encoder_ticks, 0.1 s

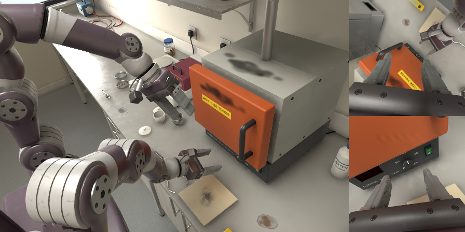R joints -45 27 86 42 64 -53 166, 508 38 138, 91 -10 -40, -18 -97 -17, 65. L joints -9 4 -2 124 39 36 5, 420 49 412, 33 -43 -84, -31 79 -53, 60. Torso joints 888. Camera 158 -414 848, 35 68 -64, 82 -55 -14
1531,2351,3030,2529,2779,1446,3941,65,1947,2089,2024,3455,2491,2463,2103,60,888

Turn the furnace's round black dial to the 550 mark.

1518,2313,3041,2550,2809,1456,3926,65,1947,2089,2030,3457,2498,2455,2093,60,892
